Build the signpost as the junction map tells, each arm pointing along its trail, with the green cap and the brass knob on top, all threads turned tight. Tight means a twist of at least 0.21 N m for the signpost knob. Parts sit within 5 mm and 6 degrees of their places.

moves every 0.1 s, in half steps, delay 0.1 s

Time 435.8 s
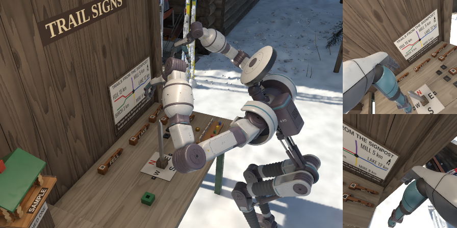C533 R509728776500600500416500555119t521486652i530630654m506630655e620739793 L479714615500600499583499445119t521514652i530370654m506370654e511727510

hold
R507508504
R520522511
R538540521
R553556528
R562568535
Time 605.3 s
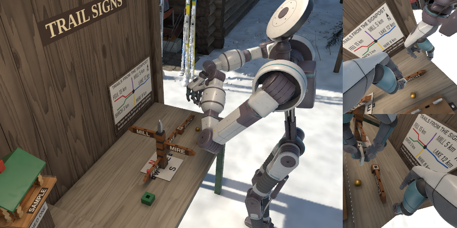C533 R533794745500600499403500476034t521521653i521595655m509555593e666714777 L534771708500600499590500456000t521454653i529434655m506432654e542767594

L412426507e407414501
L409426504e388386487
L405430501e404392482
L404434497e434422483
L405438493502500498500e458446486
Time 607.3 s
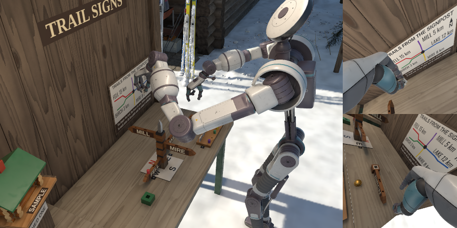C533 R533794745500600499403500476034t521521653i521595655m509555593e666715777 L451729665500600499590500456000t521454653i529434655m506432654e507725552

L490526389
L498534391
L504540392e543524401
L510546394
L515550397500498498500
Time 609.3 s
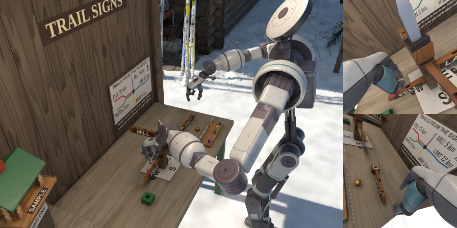C533 R533794745500600499403500476034t521521653i521595655m509555593e666714777 L466795588500600500590500457000t521454653i529434655m506432654e552728480

L502508500
hold
hold
hold
L502502502502498502500
L503506505502496502500
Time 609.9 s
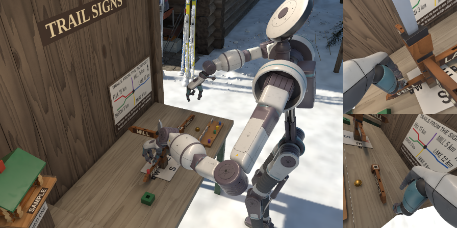C533 R533794745500600499403500476034t521521653i521595655m509555593e666714777 L466797588499600501591501458000t521454653i529434655m506432654e553728480

L505508505502496502500
L503506503502496502500
L503504503501496504500
L502504502501496504500
L500506500
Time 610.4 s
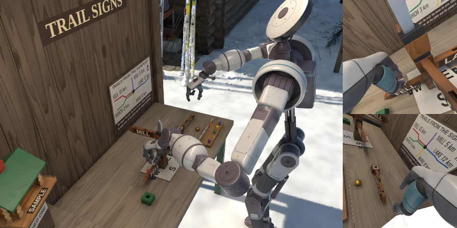C533 R533794745500600499403500476034t521521653i521595655m509555593e666715777 L467798589496600502592504461000t521454653i529434655m506432654e554731481

L496508499
L496510499
L496512499
L498512500
L500512500
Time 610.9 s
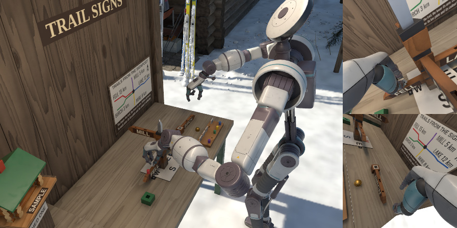C533 R533794745500600499403500476034t521521653i521595655m509555593e666714777 L466801589496600502592504461000t521454653i529434655m506432654e555732481

L502510500
L502510500
L500510500
L500512500
hold
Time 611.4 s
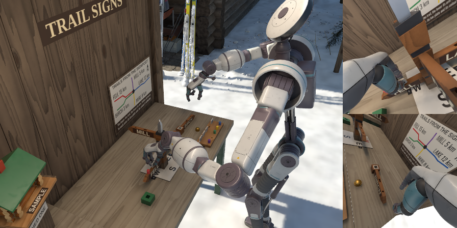C533 R533794745500600499403500476034t521521653i521595655m509555593e666714777 L466803589496600502592504461000t521454653i529434655m506432654e555734482

hold
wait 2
Rt500496501i501505501m499500505
Rt500486502i502516502m499502523
Rt500478501i506527500m497527550
Rt500475499i506527498m497566554
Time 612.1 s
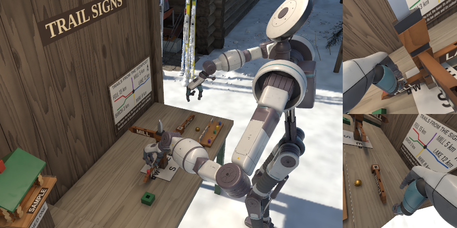C533 R533794745500600499403500476048t521512655i523606657m508554608e666715777 L466803589496600502592504461000t521454653i529434655m506432654e555734482

Rt500478497i506517498m498564536
Ri504509498m500544511 Lt504474490m500509495
Ri502503499m501522500
hold
hold
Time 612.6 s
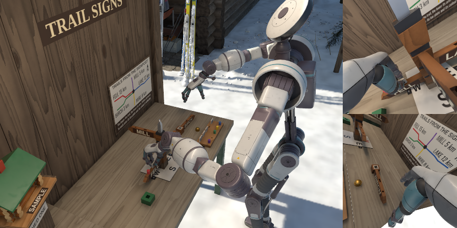C533 R533794745500600499403500476119t521486652i530629654m506626655e666715777 L466803589496600502592504461000t521454653i529434655m506432654e555734482

R493502486504506501500t500502500i500496501m500497500 L500500500t503480493i500515494m500507497
R484506470510512502500t500505501i500492501m500492500 Lt501493498i500505498m500502499
R473512447514518501500t500508501i500489501m500489500 L500500500t500501500i499500500m500499500
R466514435518522502500t500509501i500489500m500489500 Li499499500
R458516425522526503500t500510501i500490500m500489500 Lm500499500
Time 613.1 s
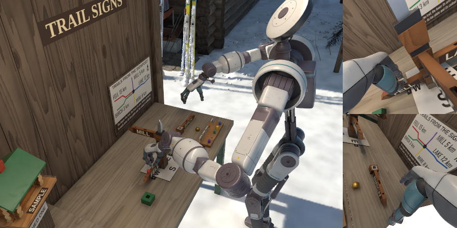C533 R529796738500600506401501485107t521493653i530619655m506621654e660721774 L466803589496600502592504461003t521455653i529433655m506431654e555734482

R455518420524528501500t500511500i500490500m500489500e424572464 Lt500500499i500499500
R453520418525530499500t500511500i500490500m500489500e408574454 Lt500502500i500497500m500497500
R453520418525530499500t500511500i500489500m500489500 L500498500t500507500i500489500m500493500
R453524418525530498500t500510500i500496500m500495500 L500492500t500511500i500485499m500490500
R453526418525530498500t500509500i500495500m500495500 L500482498t500512500m500489500
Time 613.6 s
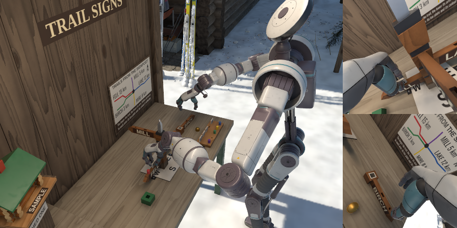C533 R518800719503597525401500510074t521509653i530603655m506603654e638740762 L466803589496600502592504461014t521460653i529426655m506426654e555734482

R453528420526530496500t500501500i500498500m500499500e384564416 L500466498t500511500i500490499m500489500
R453530420526528494500t500504500i500494500m500496500e381554409 L499454496t500511500i501491500m500489500
R453532420525528491500t500501500i500498500m500498500e381546401 L496456481500500498500t500511500i501490500m500489500
R457536420523528491500m500499500e389542395 L489462459t500511500i500489500m500489500
R460536431521526490500t500507500i500496500m500497500e402532398 L481470430500502498500t500511500i500489500m500489500
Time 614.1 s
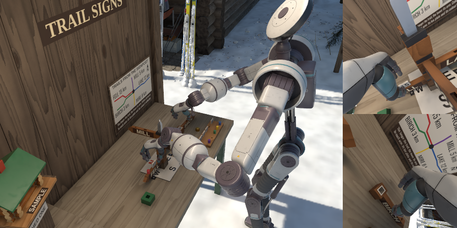C533 R506808698518588543408501538063t521515653i530598655m506600654e610754738 L465793585497600502592504461052t521479653i530407654m506407654e554725478

R468538443518522492500t500501500i500501500m500499500e420524408 L476478408t500512500i500489500m500488500
R478536462514518493500 L470484397500502498500t500510500i500491500m500490500
R488532479510512494500m500501500 L470490397t500505500i500494500m500494500
R495520493507506497500 L470494397498502500500
L470496397498502500500
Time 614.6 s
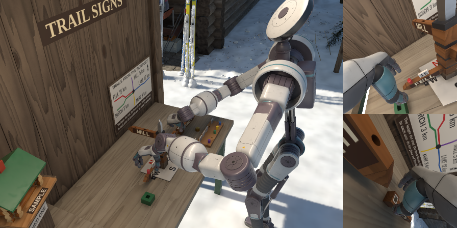C533 R502816689530582549414501551062t521517653i530599655m506599654e597758722 L458789560498600501591502459076t521491653i530394654m505394654e557701467

L470502397498502498500
L470506397498502498500
L470510397
L470512397498502500500
L473520404
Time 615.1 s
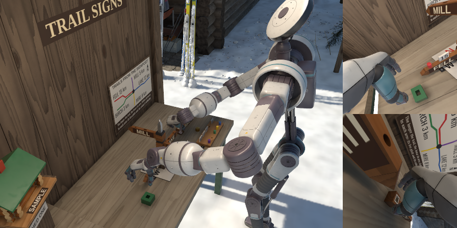C533 R502816689529582550414500551062t521517653i530599655m506599654e597758722 L451791534499600500590501457076t521491653i530394654m505394654e557682464

L476526415498502498500
L483532439
L488532460
L496522483
hold
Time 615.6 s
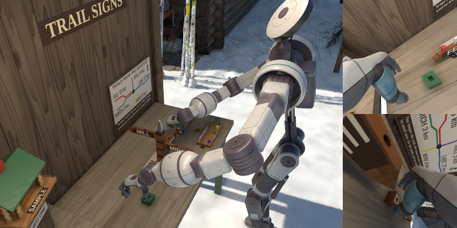C533 R502816689529582550414500551062t521517653i530599655m506599654e597758722 L447798519500600500590500456076t521491653i530394654m505394654e557684464

hold
L500500500
hold
hold
R501508504
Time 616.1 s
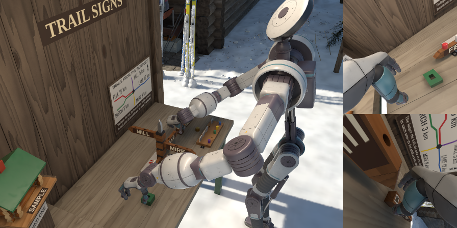C533 R502816689529582550414500551062t521517653i530599655m506599654e597758722 L447798519500600500590500457076t521491653i530394654m505394654e557684464

R504516509
R509526516
R510530519
R512530519
R511526515
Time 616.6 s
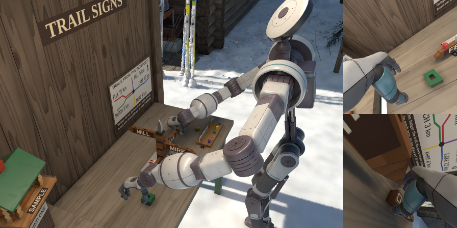C533 R503822693529582550414500551062t521517653i530599655m506599654e601760723 L447798519500600500590500457076t521491653i530394654m505394654e557684464

R508520512
R505514507
R503508505
hold
R500500500
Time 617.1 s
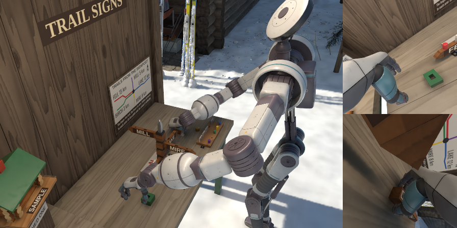C533 R505826695529582550414500551062t521517653i530599655m506599654e603761724 L447798519500600500590500457076t521491653i530394654m505394654e557684464

hold
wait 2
Rt500504500i500496500m500497500
Rt500505500i500495500m500495500
Rt500505500i500495500
Rt500505500i500495500m500495500
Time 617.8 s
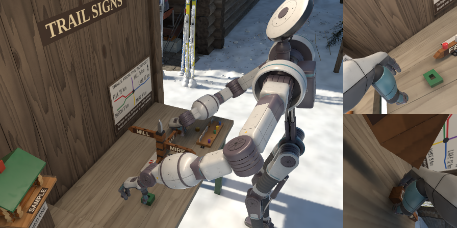C533 R505825695529582550414500551054t521521653i530595655m506595654e603761724 L447798519500600500590500457076t521491653i530394654m505394654e557684464

Rt500504500i500495500m500495500
Rt500504500i500495500m500495500
Rt500504500i500495500m500495500
Rt500504500i500494500m500495500
Rt500505500i500494500m500495500
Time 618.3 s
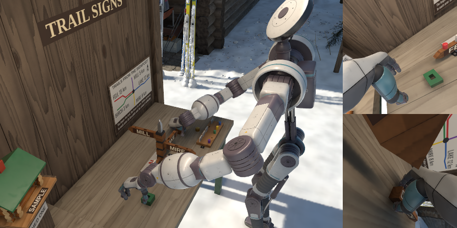C533 R505825695529582550414500551042t522525654i530588655m506588655e603761724 L447798519500600500590500457076t521491653i530394654m505394654e557684464

Rt500505499i500497499m500499499
Rt501517496i500491497m500496498
Rt502529492i500484495m500493497
R500498500t503530491i500481495m500491497
R500492500t503530492i500480495m500489497
R500484500
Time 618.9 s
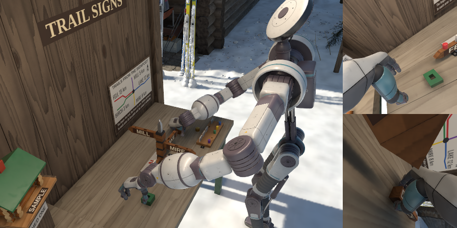C533 R505825695529582550414500551038t522528653i530586654m506587654e603761724 L447798519500600500590500457076t521491653i530394654m505394654e557684464

R500478500t502529492e496490509
R500470500e493486513
R500460500
R500456498500496500500
R499460496500486500500
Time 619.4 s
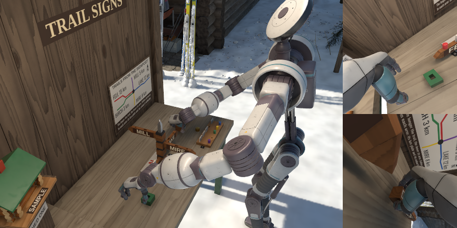C533 R505816695528582550413500549038t522528653i530586654m506587654e602758727 L447798519500600500590500457076t521491653i530394654m505394654e557684464

R500460492500476498500
R498456483500466498500
R497450477500462500500e505468540
R496450474500460500500
R494450472500460500500
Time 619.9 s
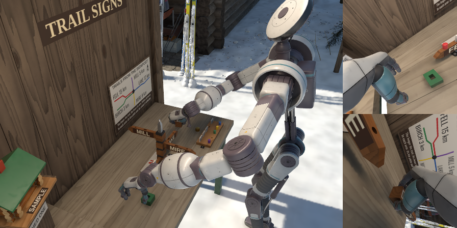C533 R504805691513582556403500523038t522528653i530586654m506587654e603751736 L447798519500600500590500457076t521491653i530394654m505394654e557684464

R495454470500460498500
R495454470502462498500
R493454470500462500500
R493454468500460500500e501464533
R493454470500460500500e501460533
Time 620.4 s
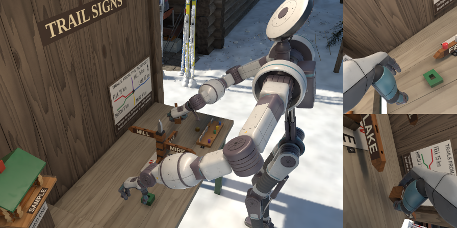C533 R501793683493581558401500488038t522528653i530586654m506587654e604744744 L447798519500600500590500457076t521491653i530394654m505394654e557684464

R493456468500460500500e502462529
R491456469500460500500e502464527
R491456467500460500500e500462527
R491458467500460500500e498462526 L500500500
R491456469500460500500e498458526
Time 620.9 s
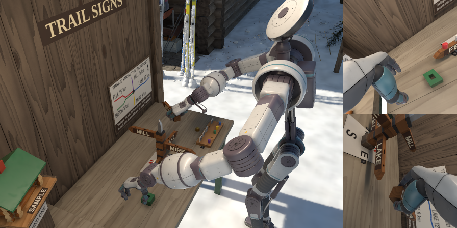C533 R498782674473581552411500454038t522528653i530586654m506587654e604734751 L447798519500600500590500457076t521491653i530394654m505394654e557684464

R491458467498460500500e497458524
R489456467498462500500e495456521
R489458469500462500500e493454521
R489460467500460500500e491452521
R489460467500460500500
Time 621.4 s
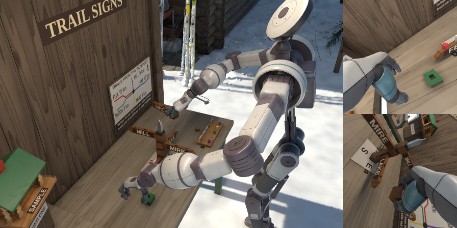C533 R495770664455581538435500424038t522528653i530586654m506587654e602723756 L447798519500600500590500457076t521491653i530394654m505394654e557685464

R489458467498460500500
R487458468498460500500
R487458468498460500500
R487460466500460500500
R485460466500460500500
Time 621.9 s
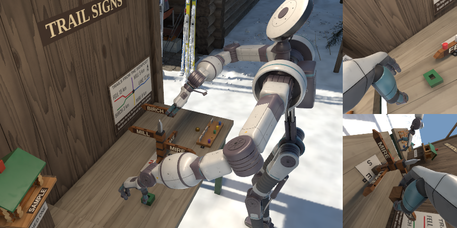C533 R492761656445581522463500407038t522528653i530586654m506587654e598709759 L447798519500600500590500457076t521491653i530394654m505394654e557684464

R485460466500460500500
R485460468498460500500e470424497
R485460466498460500500
R483460465500460500500
R483464465500460500500
